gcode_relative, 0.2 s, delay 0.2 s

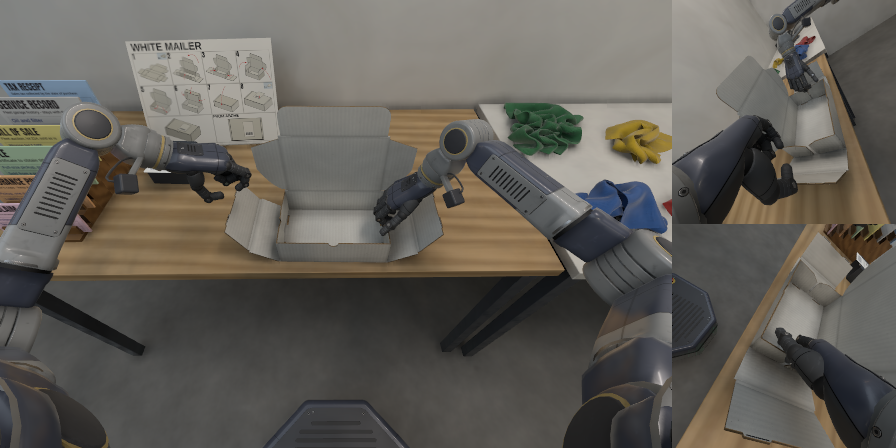R 527 -166 846, -2 -25 -97, 14 96 -25, 0, tips 65 96 80, 24 81 105, 5 84 111, -14 78 105, -32 69 91. L 525 214 947, 8 -19 -98, -36 91 -21, 13, tips 17 -27 106, 18 -67 107, 7 -44 74, -10 -40 66, -21 -39 59. Base. Head 0 52. Camera 108 1 1376, 62 0 -78, 0 -100 0

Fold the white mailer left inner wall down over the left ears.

T1 M100 (index) -0.3 -1.1 -0.5
T2 G91 G1 X-1.4 Y-0.4 Z0.9 A0.0 B0.0 C0.0 S13.5
